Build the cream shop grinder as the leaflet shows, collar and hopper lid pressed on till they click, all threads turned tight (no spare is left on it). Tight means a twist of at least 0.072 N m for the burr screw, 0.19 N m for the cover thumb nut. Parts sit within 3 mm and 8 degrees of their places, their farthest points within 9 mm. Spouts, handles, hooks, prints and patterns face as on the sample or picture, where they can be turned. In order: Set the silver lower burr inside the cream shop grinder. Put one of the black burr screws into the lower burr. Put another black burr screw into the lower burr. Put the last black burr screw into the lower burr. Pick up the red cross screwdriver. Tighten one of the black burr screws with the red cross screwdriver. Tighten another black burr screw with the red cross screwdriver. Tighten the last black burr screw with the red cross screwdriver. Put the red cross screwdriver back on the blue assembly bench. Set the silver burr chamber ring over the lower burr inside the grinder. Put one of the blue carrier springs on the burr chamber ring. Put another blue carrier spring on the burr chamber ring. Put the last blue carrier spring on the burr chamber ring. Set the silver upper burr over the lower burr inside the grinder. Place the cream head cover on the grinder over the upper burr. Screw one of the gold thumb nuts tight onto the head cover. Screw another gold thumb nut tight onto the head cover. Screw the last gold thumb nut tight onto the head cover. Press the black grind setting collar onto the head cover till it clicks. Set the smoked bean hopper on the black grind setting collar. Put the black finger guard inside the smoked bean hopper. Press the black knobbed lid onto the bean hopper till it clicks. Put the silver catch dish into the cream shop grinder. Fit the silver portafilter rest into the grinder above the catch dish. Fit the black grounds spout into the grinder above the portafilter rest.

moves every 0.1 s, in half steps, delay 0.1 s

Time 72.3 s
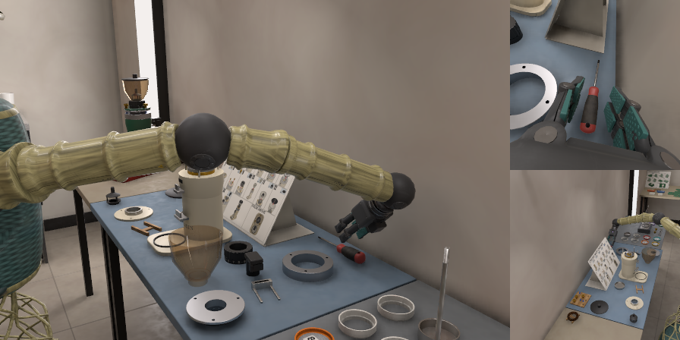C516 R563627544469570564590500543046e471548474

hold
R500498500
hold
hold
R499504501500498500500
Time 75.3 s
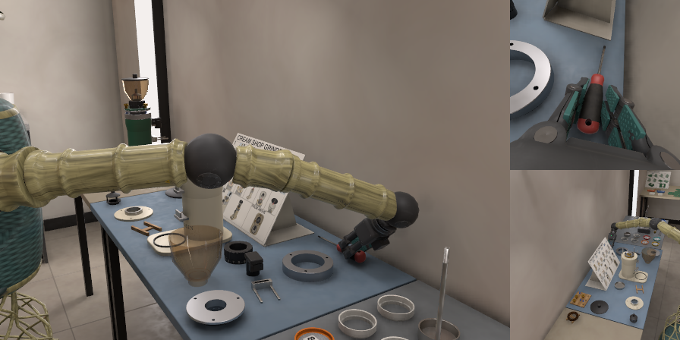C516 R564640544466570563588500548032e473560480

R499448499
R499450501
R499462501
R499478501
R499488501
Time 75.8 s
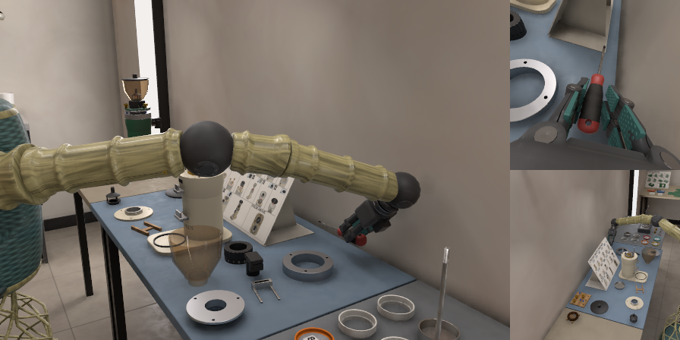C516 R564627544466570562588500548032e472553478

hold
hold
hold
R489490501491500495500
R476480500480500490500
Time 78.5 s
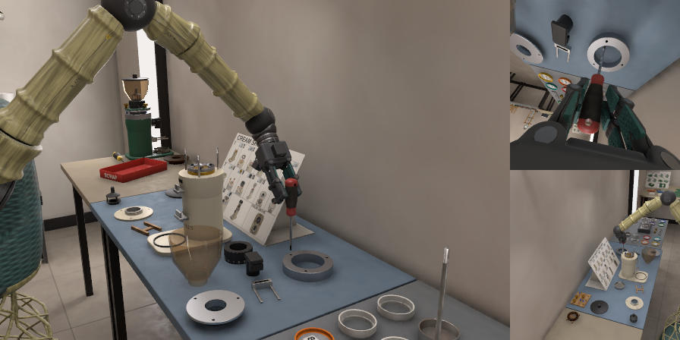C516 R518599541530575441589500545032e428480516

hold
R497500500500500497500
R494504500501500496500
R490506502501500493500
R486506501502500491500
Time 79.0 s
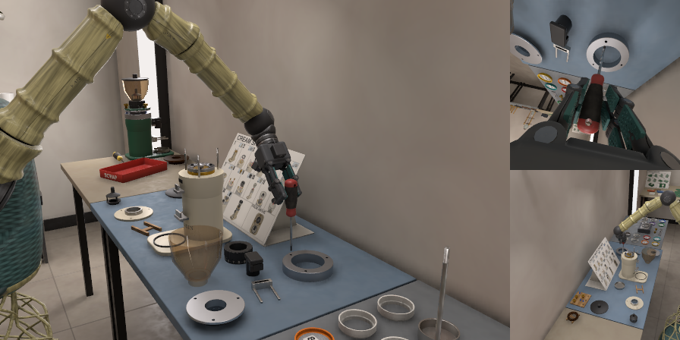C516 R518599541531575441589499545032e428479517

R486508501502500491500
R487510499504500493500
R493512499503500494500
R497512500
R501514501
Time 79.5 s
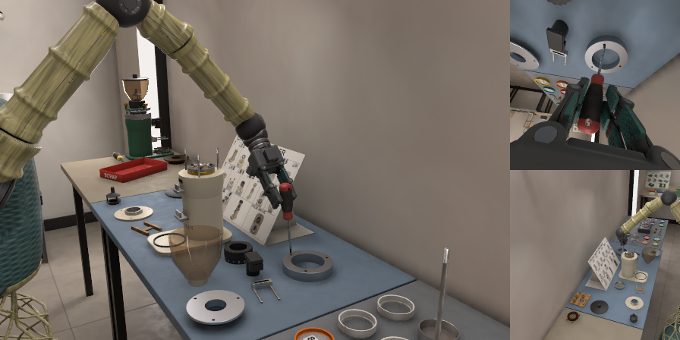C516 R515602541537574443589490545032e425477519

R504514501
R504510501500500500500
R503504503500500500500e510506495
Re505504494
hold
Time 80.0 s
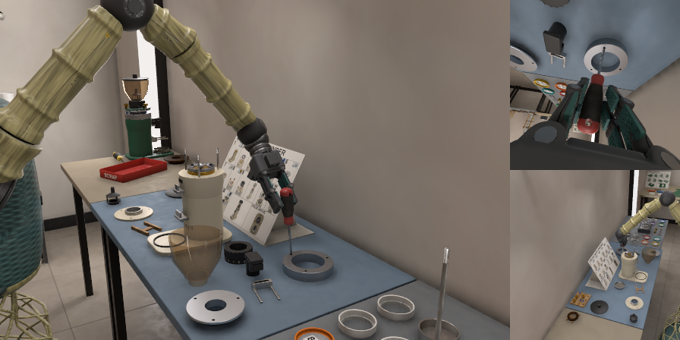C516 R516605541536573442589492545032e427479520

hold
R500498500
hold
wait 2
R501498499
hold
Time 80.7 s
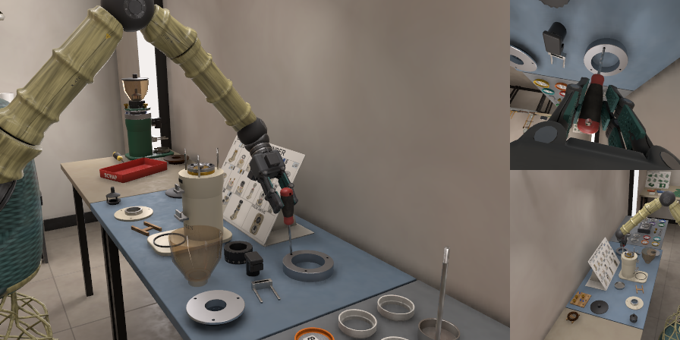C516 R516606541536574443589492545032e427480520

hold
hold
R501500501
R504502501499500501500
R506506503499500504500
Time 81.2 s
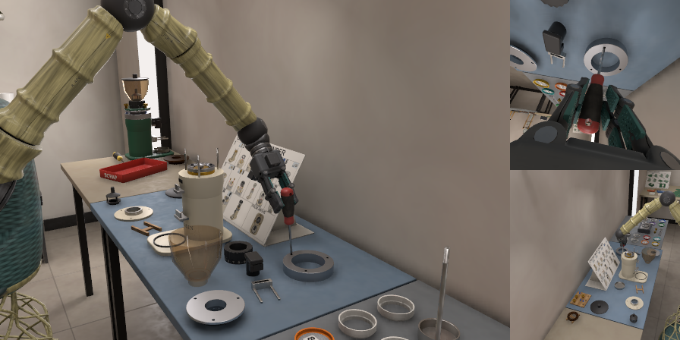C516 R516605541536574443589492545032e427480519

R509510502497500506500
R507512504497500506500
R506510505497500506500
R503506506496500504500
R502506504
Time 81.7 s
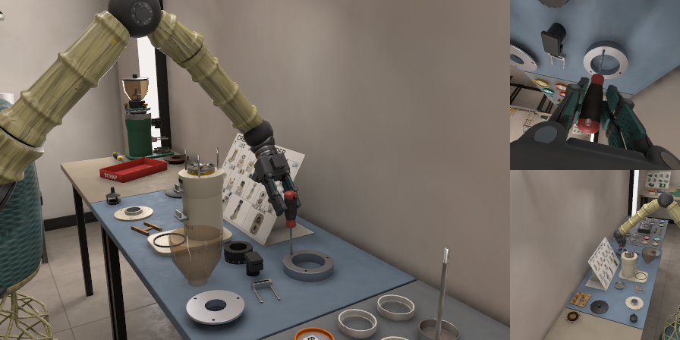C516 R518608542531574441589498545032e431483520

R500504503499500501500
R499500501499500501500
hold
hold
hold
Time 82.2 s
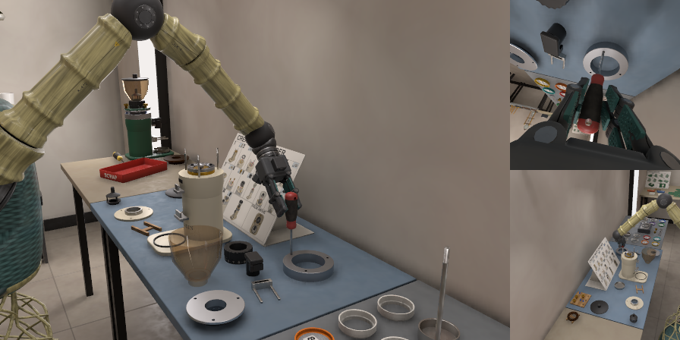C516 R518609542531574440589499545032e432484522

R500498500500500500524
hold
hold
hold
R499500499501500501500
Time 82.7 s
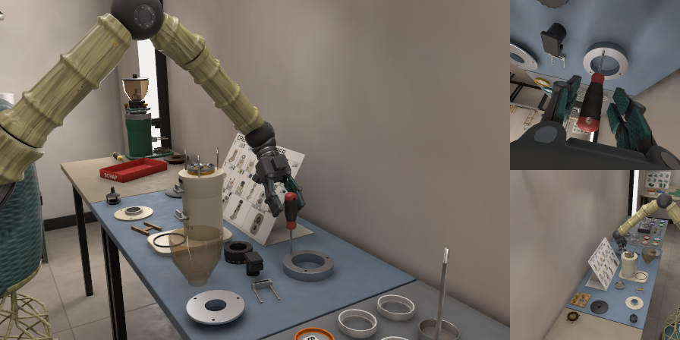C516 R518609542531574440589499545056e431484521

R499498499506500505500
R501494499515500508500
R501492496526500513500e517492413
R501488493536500520500e525498377
R504486490544500523500e528506356
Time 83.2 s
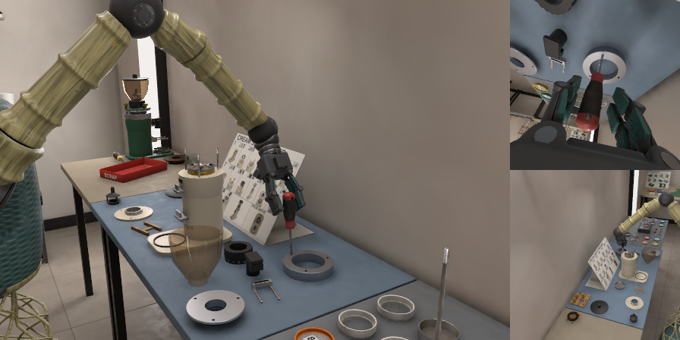C516 R518608542526582449589500545056e434483511

R505486491546500523500e528520350
R504486493545500522500e526532356
R503486494541500521500e521538373
R503488497532500515500
R503492497520500510500
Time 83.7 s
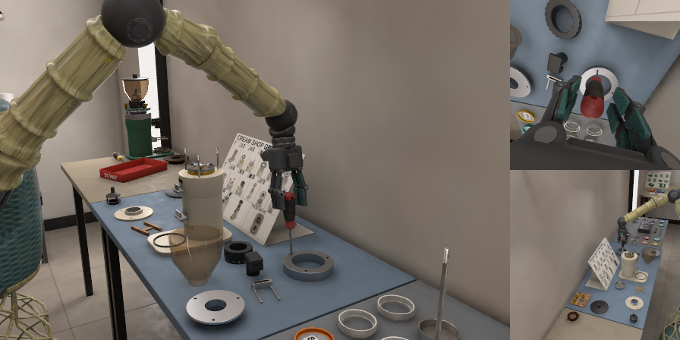C516 R519604540507599486589501545056e441489474

R500496497510500507500
hold
hold
hold
R499500504
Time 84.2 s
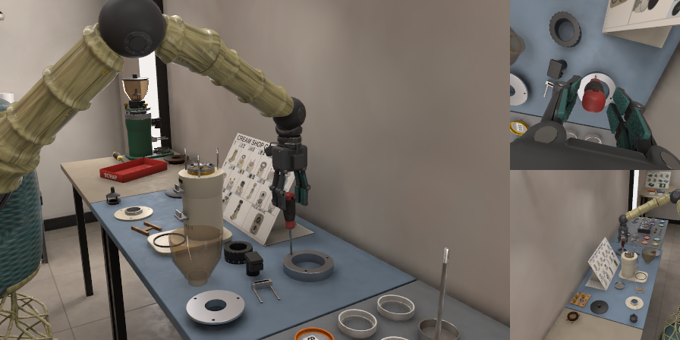C516 R520603539501600496589501545056e442492466

hold
R499500501
R497504500500500497500
R497510500
R497516500500500497500
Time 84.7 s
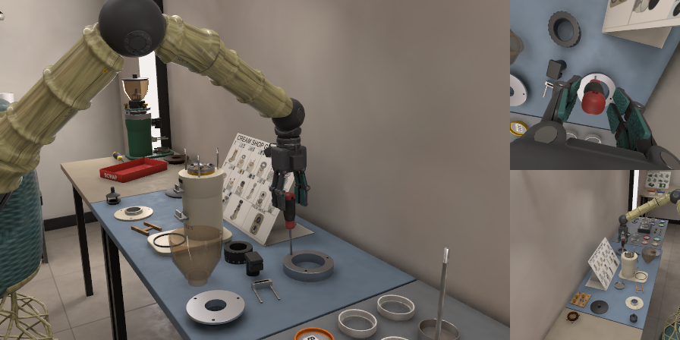C516 R519604539502600496589500545056e442492466

R499518499500500497500
R499514499
R497506500501500499500
hold
hold
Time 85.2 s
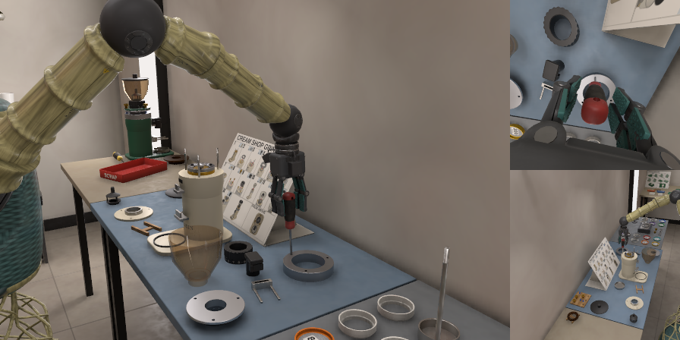C516 R519607539504600496589498545056e442492467

R500500500500500500460
R500500500500500500460
R499500501500500500460
R499498501500500500460
hold
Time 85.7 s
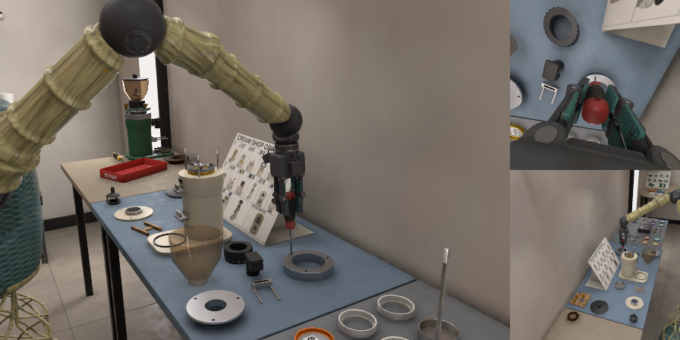C516 R519607539504600496589498545031e442492466

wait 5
R499498501
R497498503
hold
hold
hold
R499492501
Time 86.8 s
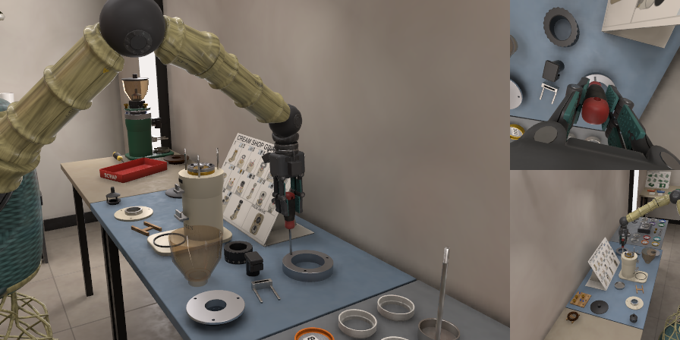C516 R519607539504600496589498545031e442492467

R499486501e498498493
R497476500e495496490
R497468500e490492491
R499464501e490490493
R497464503e490488496
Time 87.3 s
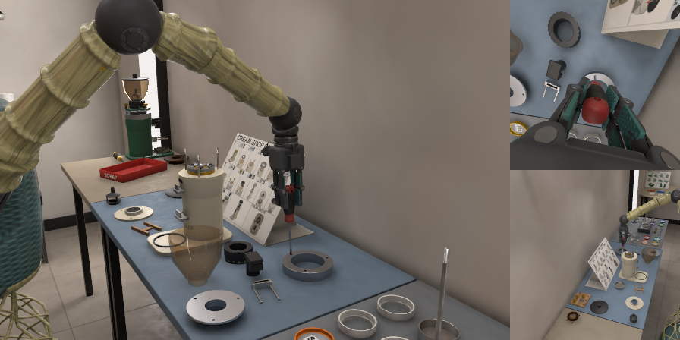C516 R519602540504600496589498545031e441491465

R497472503e491490498
R499484501
R500494500
hold
hold
R492488503500486500500
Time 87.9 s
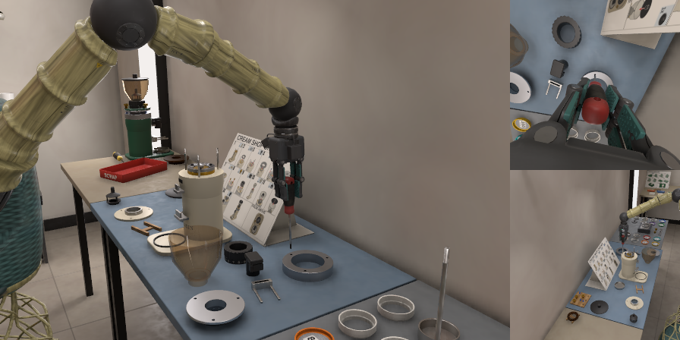C516 R519597540504600496589498545031e439489464

R485478508499466501500
R474464514497440503500e497506473
R467452521496418504500e498512463
R464444522496406504500e498512460
R461444522496404504500e498512463
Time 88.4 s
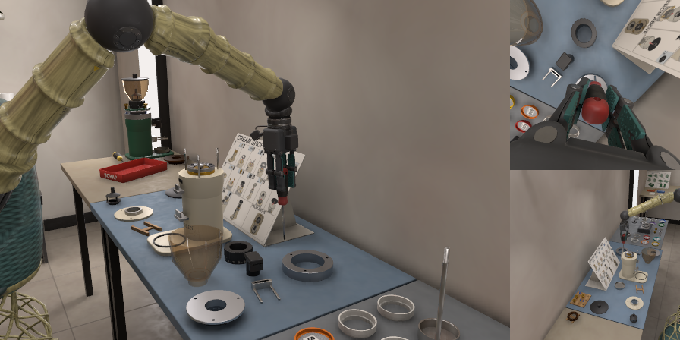C516 R514590543504600496562501579031e438490459

R460444523496402504500e500514467
R460444523496402504500e501514472
R460444523497402506500e503514476
R460444523497400506500e503514481
R461446522497402506500e505512486
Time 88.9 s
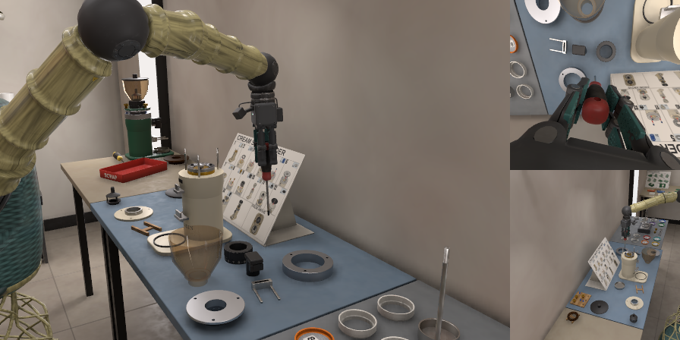C516 R503574549503600497472504596031e438493450

R461444522496402504500e505510488
R460444523497400503500e505510491
R460444523499402504500e505510494
R460444523499402504500e507510498
R461444522497400503500e509508502
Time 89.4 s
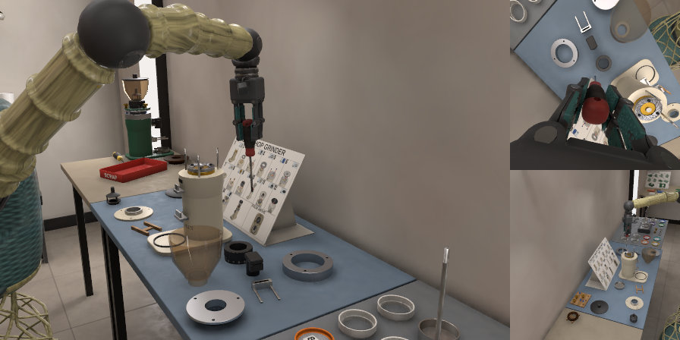C516 R492558555502600498406503533031e439496447

R461446522497402503500e507506507
R461444522499402504500e508506510
R460444523499402504500e510508512
R460444523497402503500e511506515
R463446523497402503500e509504517
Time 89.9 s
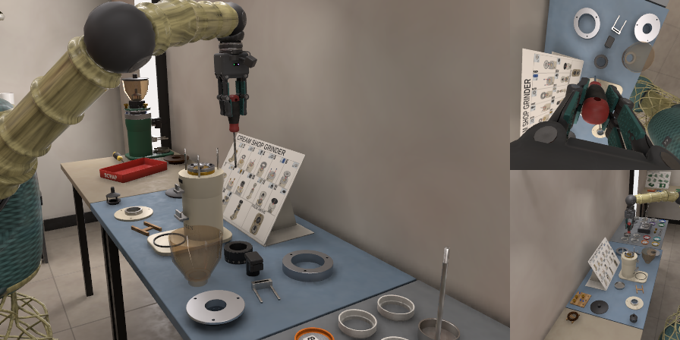C516 R481543560501600498419500442031e441498448

R460446523499400504500e511504518
R460454523499400504500e512506519
R460464523500400503500e514508518
R460482523500402503500e518514516
R460496523500402503500e521520516
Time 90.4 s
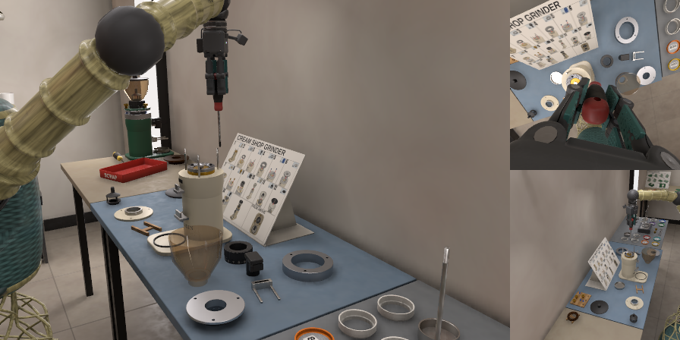C516 R471530566500600498490498400031e444500453

R463508523500402503500e522526517
R463512523500400503500e524528519
R463516520499404501500e524528519
R464516519499412501500e522526517
R472512515500434503500
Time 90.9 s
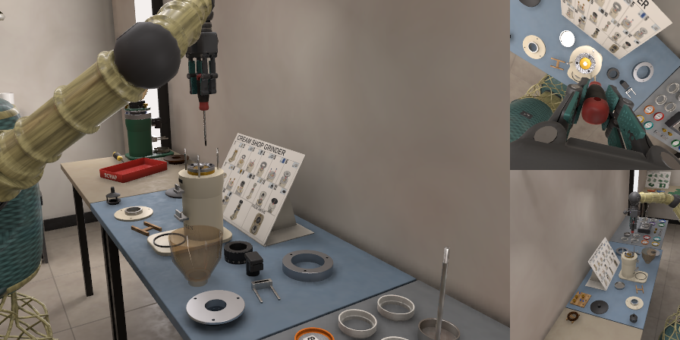C516 R460531572500600498581499442031e450507458

R483508509500458503500
R490504505500478503500
hold
hold
hold
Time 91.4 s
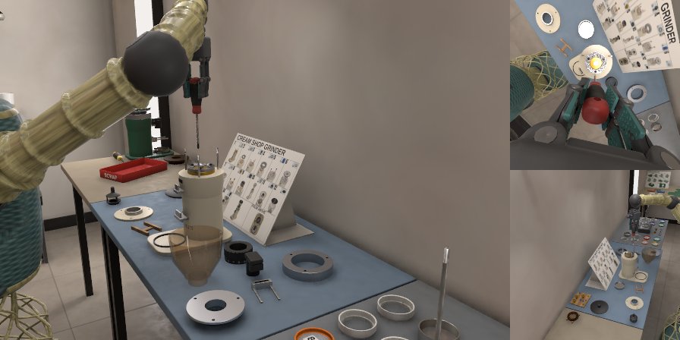C516 R456534575499600498597501475031e453510460

R500504500500516497500
R500512500500534497500
R499520501500558500500e494492492
R499528501500580500500e491490492
R501534501500590500500e487484488
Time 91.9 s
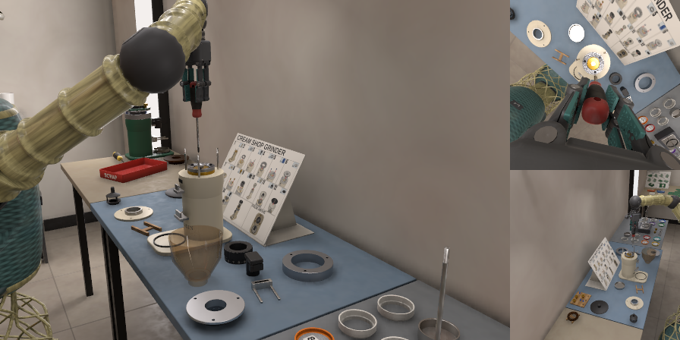C516 R455537575499600498583500444031e452508459

R500532500500594500500e484480488
R499530501500592500500e484480488
R499530501501582499500e485482492
R500526500501558499500e490490493
R499520499500538500500
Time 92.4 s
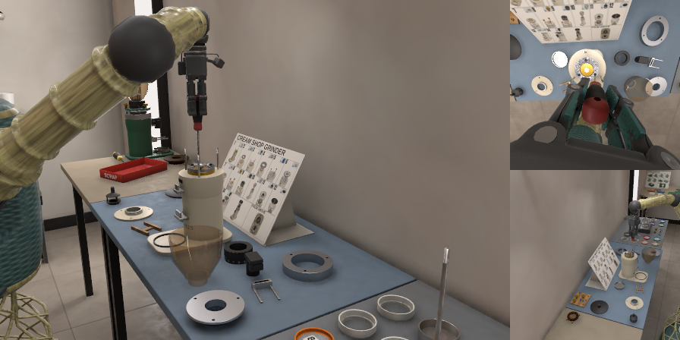C516 R456547575498600499515499401031e448503457

R500514500500528500500
R500508503500530500500
R499508501500542500500
R499508501500558500500e489484498
R500508500500578500500e483478498
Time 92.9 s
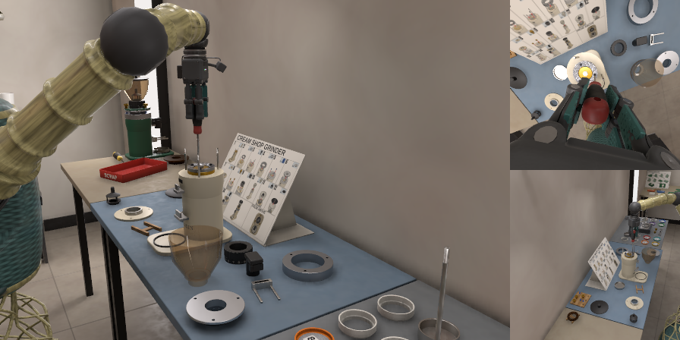C516 R455548575498600499478499402031e445500456

R501508501500594500500e475468501
R500508503500604500500e468460503
R500508503499608499500e463456505
R499508501500610500500e462456506
R500508500500612500500e458454508
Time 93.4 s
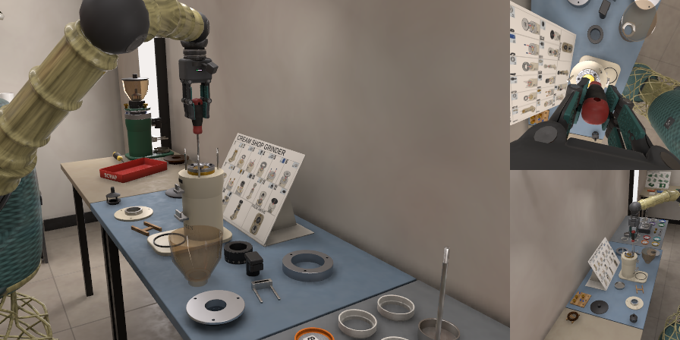C516 R455548575498600500413499451031e438490456

R500508500499610501500e454450512
R500508500499610501500e450448519
R499508501497612500500e446446524
R499508501497610500500e442446528
R499508501499610501500e439446531
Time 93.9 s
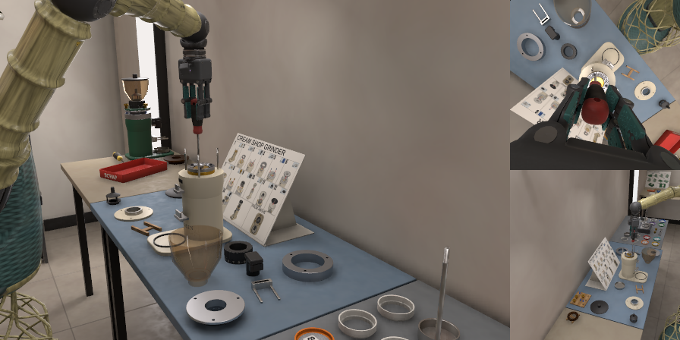C516 R456548575500600501421499562031e424477459

R499508501499612501500e434446537
R499508501497610500500e430446544
R499508501497610500500e427448550
R499508501497612500500e423448557
R499508501499610499500e421452566
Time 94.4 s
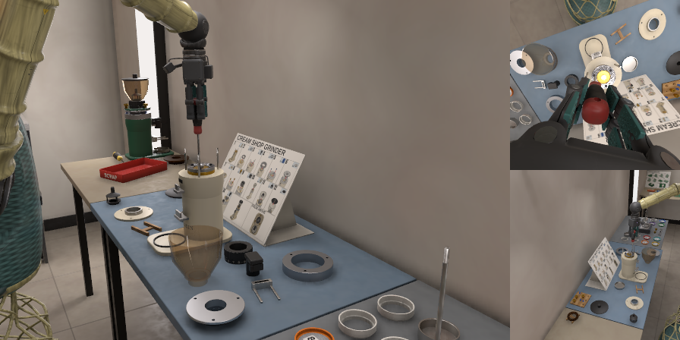C516 R456548575500600501516499599031e405462469

R500508500497612500500e417456573
R500508500497610500500e416462580
R500508500496610499500e415466588
R499508501496610499500e421474590
R499508501497608500500e445486566
